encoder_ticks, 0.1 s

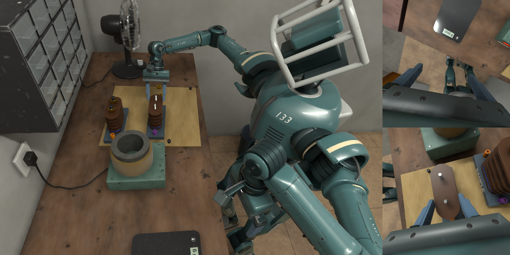R joints 87 86 -87 101 -65 75 -63, 414 -382 1037, 14 47 -87, 96 -27 1, 57. L joints 108 63 -75 123 -65 110 -114, 329 249 1178, 0 -1 -100, 0 -100 1, 110. Torso joints 444. Base. Camera 562 462 1747, -25 -64 -72, -95 30 6
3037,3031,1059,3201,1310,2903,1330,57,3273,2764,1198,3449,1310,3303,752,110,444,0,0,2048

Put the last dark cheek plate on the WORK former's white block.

3035,3029,1058,3198,1314,2903,1329,70,3273,2763,1198,3449,1311,3303,752,110,444,0,0,2048
